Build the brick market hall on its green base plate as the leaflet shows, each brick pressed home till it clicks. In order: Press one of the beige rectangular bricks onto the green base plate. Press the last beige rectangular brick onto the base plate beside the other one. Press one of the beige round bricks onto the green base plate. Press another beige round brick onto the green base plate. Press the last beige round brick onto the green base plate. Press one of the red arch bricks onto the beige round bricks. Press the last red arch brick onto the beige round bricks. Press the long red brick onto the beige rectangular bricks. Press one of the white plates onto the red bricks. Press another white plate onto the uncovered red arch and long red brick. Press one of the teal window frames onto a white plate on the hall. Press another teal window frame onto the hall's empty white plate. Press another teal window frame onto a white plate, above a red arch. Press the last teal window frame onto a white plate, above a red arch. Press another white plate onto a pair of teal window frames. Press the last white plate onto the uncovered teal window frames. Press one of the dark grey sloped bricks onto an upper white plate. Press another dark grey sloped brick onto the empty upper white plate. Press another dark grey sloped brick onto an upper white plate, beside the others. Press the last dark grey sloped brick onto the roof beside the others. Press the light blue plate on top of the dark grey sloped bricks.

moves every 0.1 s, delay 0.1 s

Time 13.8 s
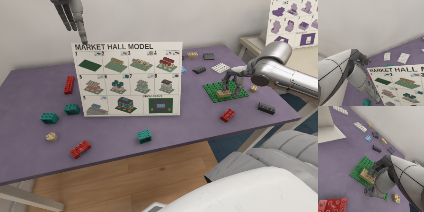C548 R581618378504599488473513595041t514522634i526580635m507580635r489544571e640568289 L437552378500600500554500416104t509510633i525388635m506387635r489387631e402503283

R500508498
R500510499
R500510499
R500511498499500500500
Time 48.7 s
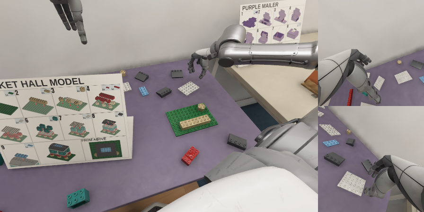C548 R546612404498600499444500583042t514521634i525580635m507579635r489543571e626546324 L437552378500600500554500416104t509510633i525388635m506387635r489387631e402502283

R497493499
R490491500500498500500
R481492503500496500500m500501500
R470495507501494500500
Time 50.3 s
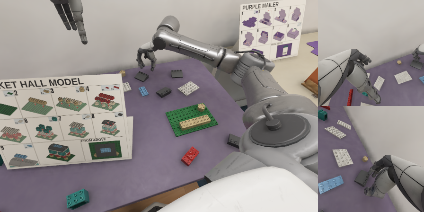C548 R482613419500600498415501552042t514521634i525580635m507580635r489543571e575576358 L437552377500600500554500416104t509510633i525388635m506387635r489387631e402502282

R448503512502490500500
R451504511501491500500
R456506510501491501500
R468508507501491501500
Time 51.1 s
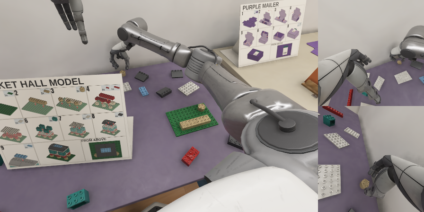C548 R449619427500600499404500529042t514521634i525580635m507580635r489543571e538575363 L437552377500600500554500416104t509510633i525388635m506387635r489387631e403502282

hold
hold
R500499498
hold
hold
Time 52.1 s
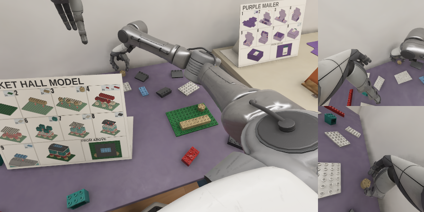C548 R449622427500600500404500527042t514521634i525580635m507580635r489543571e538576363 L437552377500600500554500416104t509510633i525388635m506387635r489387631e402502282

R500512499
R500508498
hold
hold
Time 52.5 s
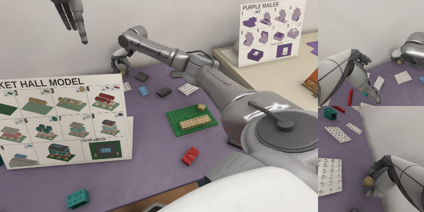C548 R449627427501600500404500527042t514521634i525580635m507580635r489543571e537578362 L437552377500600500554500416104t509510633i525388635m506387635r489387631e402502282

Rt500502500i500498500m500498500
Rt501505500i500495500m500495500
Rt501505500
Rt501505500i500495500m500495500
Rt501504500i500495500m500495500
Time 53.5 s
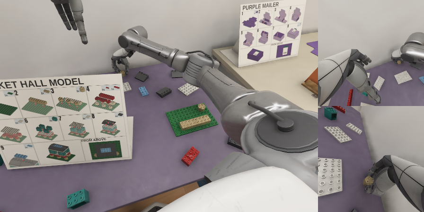C548 R449627427501600500404500527027t515528635i526571636m507571636r489543571e537579362 L437552377500600500554500416104t509510633i525388635m506387635r489387631e402502282

Rt503527492i499488496m499490495r500500497
Rt502521494i499490497m499491496r500500497
Rt502520494r500500497
Rt502520494i498489497m500491497r500500497
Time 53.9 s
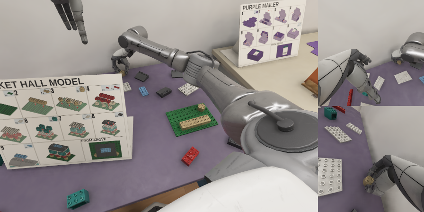C548 R449627427501600500404500527024t515530634i526570635m506570635r489543568e537579362 L437552377500600500554500416104t509510633i525388635m506387635r489387631e402502282

Rt502521494r500500497
R500497498t502522494m500490497r500501497
R500493498t502522493i498488497m500490496r500501497
R501487497t502522493r500501497
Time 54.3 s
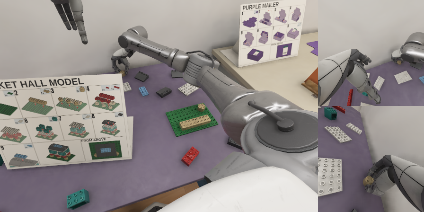C548 R449627427501600500404500527024t515530634i526571635m507570635r489544565e537579362 L437552377500600500554500416104t509510633i525388635m506387635r489387631e402502282

R503483496500499500500t502523492i498487496m500489495r500501497
R510482490500497500500t502523492
R519483484500496500500t502524492r500501498
R528488476500494500500t502526491i498486495m499488495r500501499e538500499
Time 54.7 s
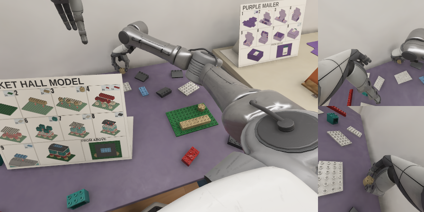C548 R451621425501600501403501525023t515530634i526570635m507570635r489545561e541577362 L437552377500600500554500416104t509510633i525388635m506387635r489387631e402502282

R535492470499493500500t502527490
R539495467499493500500t502528490r500501500
R540496465499493500500t502527491
R541497465499492500500t502527491i497485496
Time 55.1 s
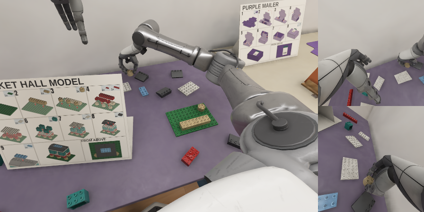C548 R464618414500600501401500517023t515531634i526570635m506570635r489546560e560578361 L437552377500600500554500416104t509510633i525388635m506387635r489387631e402502282

R541497465499492500500t502527491
R541497465499492500500t502527490
R540497465499492500500t502527490
R540497465498492499500t502527490i498485495
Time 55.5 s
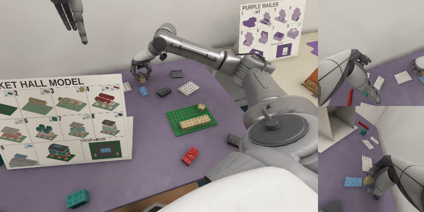C548 R482617399500600502400500505023t515531634i526570636m506570635r489547560e582577355 L437552377500600500554500416104t509510633i525388635m506387635r489387631e402502282

R541497465498492499500t502527491
R541497465499492500500t502527491e541480479
R541497465499493500500t502527491
R541497465499493499500t502527490
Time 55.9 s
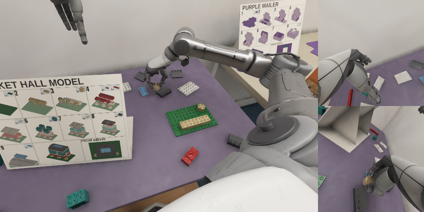C548 R499616385500600501400500494023t515531634i526570636m506570635r489547560e601570346 L437552377500600500554500416104t509510633i525388635m506387635r489387631e402502282

R541497465499492499500t502527490
R541497465499492500500t502527490
R541497466499493500500t502527491
R538499468499493500500t502527491
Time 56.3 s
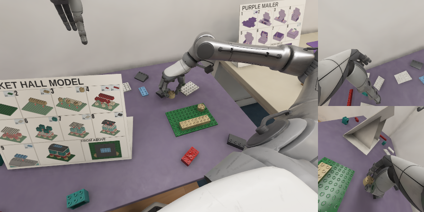C548 R516615371500600501401500483023t515531634i526570636m506570635r489547560e617556334 L437552377500600500554500416104t509510633i525388635m506387635r489387631e402502283

R533501472499492499500t502527491
R524504479499493499500t502527490
R516505485499494500500t502527490e502481493
R509505492499496500500t502527490
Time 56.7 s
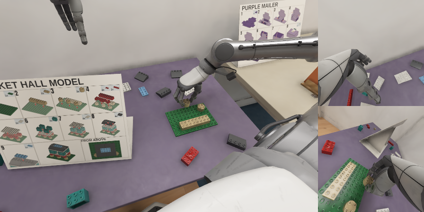C548 R530616359500600501404500473023t515531634i526570636m506570635r489547560e624538325 L437552378500600500554500416104t509510633i525388635m506387635r489387631e401503283

R504504496t502527491i497485495m500488495
R501502498500499500500t502527491
Rt502527491
Rt502527490
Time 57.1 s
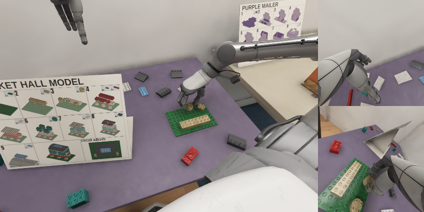C548 R532618357500600500405500469023t515531634i526570636m506570635r489547560e624536324 L437552378500600500554500416104t509510633i525388635m506387635r489387631e402503283

Rt501527490
Rt501527490
Rt501527491
Rt501527491
Rt501527491
R500499499t501527491
R500502499499500499500t501527490
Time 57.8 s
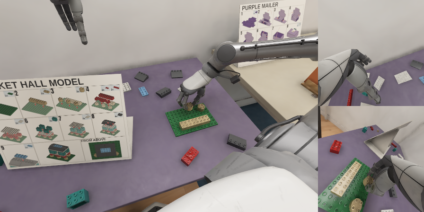C548 R532618357500600500405500469023t515531634i525570636m507570635r489547560e624537324 L437552378500600500554500416104t509510633i525388635m506387635r489387631e402502283

R500505500499499499500t501527490
R500510500499499499500t501527491
R500513499499499499500t501527491
R500512499t501527491
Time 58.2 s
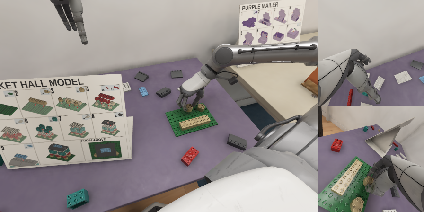C548 R532621358501600499405501468023t515531634i525570636m507570635r489547560e624542325 L437552378500600500554500416104t509510633i525388635m506387635r489387631e402502283

R500509499t501527491
R500506498t501527491
R500503498t501527491
Rt501527491
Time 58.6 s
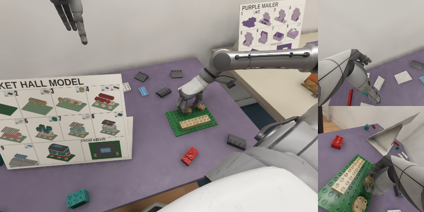C548 R532625358501600498405501467023t515530634i525570635m506570635r489547560e624547326 L437552377500600500554500416104t509510633i525388635m506387635r489387631e402502283

Rt501527491
Rt501527490
Rt501527490
Rt501527491m500489496
Rt500527491
Rt500527491
Rt500527491
Rt500527491
R500502499t500527491
R500504499t500527491
R500507498t500527491
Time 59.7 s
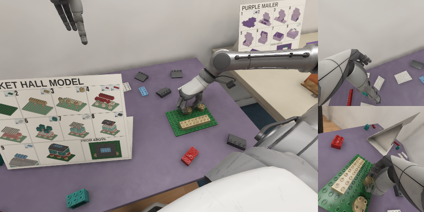C548 R532625358501600498405501467023t515530634i525570635m507570635r489547560e624547326 L437552378500600500554500416104t509510633i525388635m506387635r489387631e402503283

R500510498t500527491
R500509499t500528490
R500510499t503528490i498487496m499489496
Rt503528490
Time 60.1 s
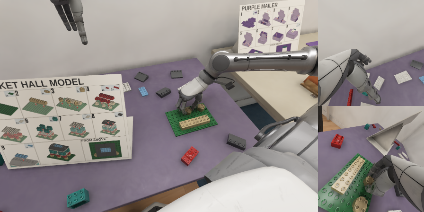C548 R532627358501600499405501467023t515530634i525569635m507569634r489547560e624549326 L437552378500600500554500416104t509510633i525388635m506387635r489387631e402503283

R501510499t503529490
Rt503529490
Rt503529490
Rt503529490
Rt503528491
Rt503528491
Rt503528491
R501508499t504533488i498485495m500487495
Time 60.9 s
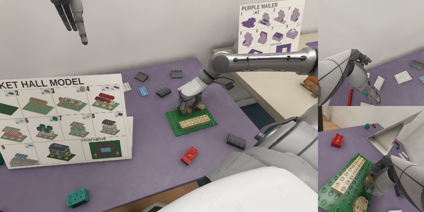C548 R532627359501600499406501467023t515529634i525569635m506568634r489547560e624549327 L437552378500600500554500416104t509510633i525388635m506387635r489387631e402503284

R501506499t504537485i498483494m500485494
R501504499t504537485
R500501499t504537485
R500500498t503528490i497487496m500488495
R500500498t501510498i499495499m500496499
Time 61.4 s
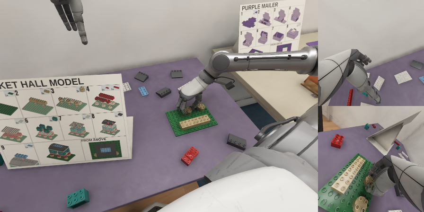C548 R532627358501600498405501467022t515530634i526569635m506568634r489547560e624549326 L437552378500600500554500416104t509510633i525388635m506387635r489387631e402503283

Rt500499500i499500500m500500499
Ri500501500m500501500
hold
Rt500500499i500501500m500501500
Rt500498500i500503500m500503500
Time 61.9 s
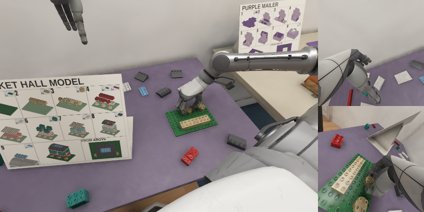C548 R532627358501600498405501467027t515527634i526571635m506570634r489547560e624548326 L437552378500600500554500416104t509510633i525388635m506387635r489387631e402502283

Rt499494500i500508500m500508500r500499503
Rt499493500i500510500m500510501r500497506
R500499499t499496500i500510500m500507501r500497507
Ri500508500r500498507
Ri500501501m501501501r500499505
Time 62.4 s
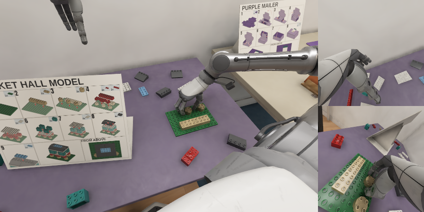C548 R532627358501600498405501467042t514521633i526580635m506579635r489544565e624548326 L437552378500600500554500416104t509510633i525388635m506387635r489387631e402502283

Ri500498501
R500496499r500500502
R500491498i500498500
R500483498
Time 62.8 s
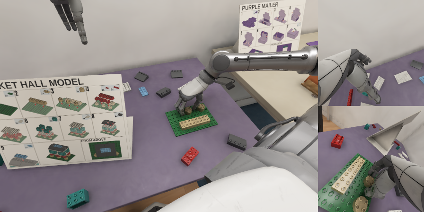C548 R532626358501600498405501467043t514521634i526581636m507580635r489543570e624548326 L437552378500600500554500416104t509510633i525388635m506387635r489387631e402502283

R500477499
R500475499
R500476498
R500481498
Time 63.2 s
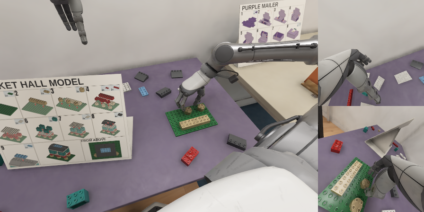C548 R532618358501600499405501467042t514521634i526580636m507580636r489543571e624540325 L437552377500600500554500416104t509510633i525388635m506387635r489387631e402502283

R500488499
R500494500
hold
hold
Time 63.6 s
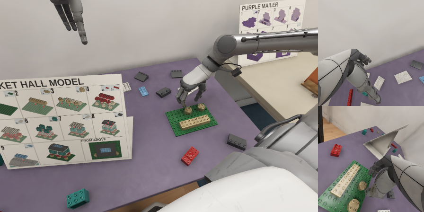C548 R532612358501600498405501467042t514521634i526580636m507580636r489543571e623535324 L437552378500600500554500416104t509510633i525388635m506387635r489387631e402502283

R501499498
hold
hold
B499500499
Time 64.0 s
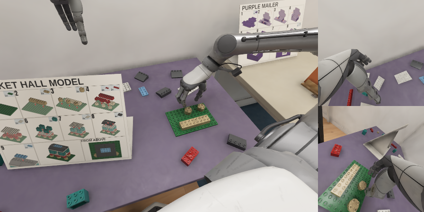C548 R532612358501600498405501467042t514521634i526580636m507580636r489543571e623535324 L437552377500600500554500416104t509510633i525388635m506387635r489387631e402502283

B492499490
B478497474
B463495457
B452494445
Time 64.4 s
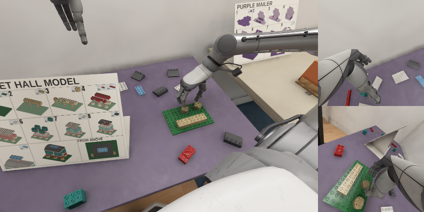C549 R533613357502600498405501467042t514521634i526580636m507580636r489543571e625534323 L437553377501600499554499416104t509510633i525388635m506387635r489387631e404502281

B448494439
B449494440
B456495448
B469496462
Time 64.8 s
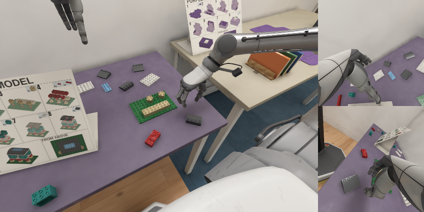C548 R532612358501600498405500467042t514521634i526580636m507580636r489543571e622534325 L437552377499600500554500416104t509510633i525388635m506387635r489387631e400502283

B484498480
hold
R497500501
hold
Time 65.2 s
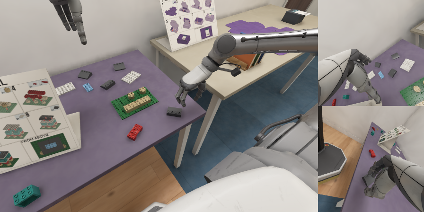C548 R531612358501600498405500467042t514521634i526580636m507580636r489543571e622536325 L436552378500600500554500416104t509510633i525388635m506387635r489387631e400503283

hold
hold
hold
hold
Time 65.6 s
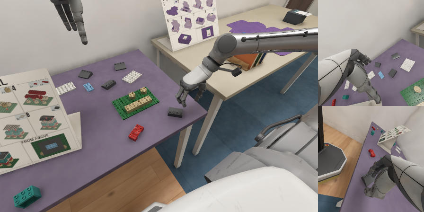C548 R532612358501600498405501467042t514521634i526580636m507580636r489543571e623535324 L437552377500600500554500416104t509510633i525388635m506387635r489387631e401502283

hold
hold
hold
hold
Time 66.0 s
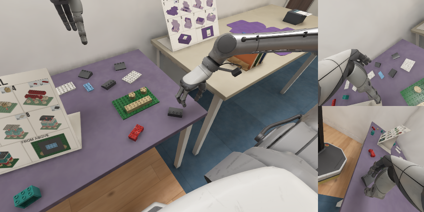C548 R532612358501600498405501467042t514521634i526580636m507580636r489543571e623535324 L437552378500600500554500416104t509510633i525388635m506387635r489387631e402502283

Lr499514501
Lr499542493
Li501500500r500565465
Lr501555446
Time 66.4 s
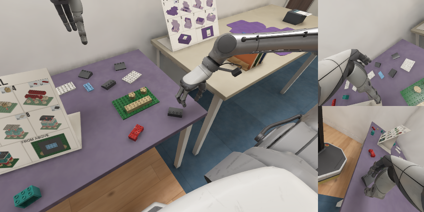C548 R532612358501600498405501467042t514521634i526580636m507580636r489543571e623535324 L437552378500600500554500416104t509510633i525388635m506387635r488403632e402502283

Lr502528452
hold
Lr501501492
Lr500499495
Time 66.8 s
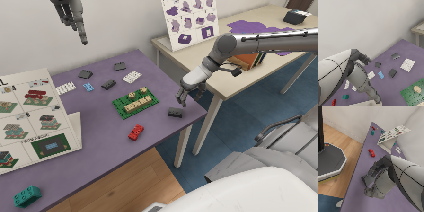C548 R532612358501600498405501467042t514521634i526580636m507580636r489543571e623535324 L437552378500600500554500416104t509510633i526388635m506387635r489458577e402502283

L497499495r500499496
L493500491500499500500
L485501483500498500500
L477502474500497500500t500497501i500501501m500501500
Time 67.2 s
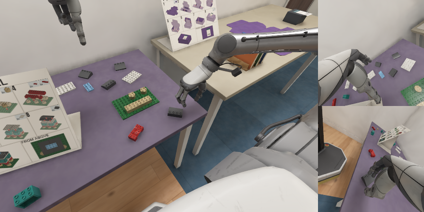C548 R532612358501600498405501467042t514521634i526580636m507580636r489543571e623535324 L435552376500600500555500416104t509510633i526388635m506387635r489457572e400502281

L469502466500496500500t501494501i500505501m500504500
L465503460500495500500t501491501i500508501m500508500
L463504457499495500500t502490500i500509500m500510500
L462503457499495500500t502491499m500511500
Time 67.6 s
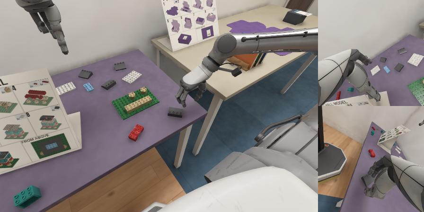C548 R532612358501600498405501467042t514521634i526580636m507580636r489543571e623535324 L424554363500600501559501420095t510504634i526395637m506391635r489457572e387500270

L462503458499495500500t501491500i500502498m500511500
L463503458499495500500t501491500i500503499m500511500
L463504457499495500500t502490500i500507499m500511500
L462503457499495500500t502489500i500510500m500511500
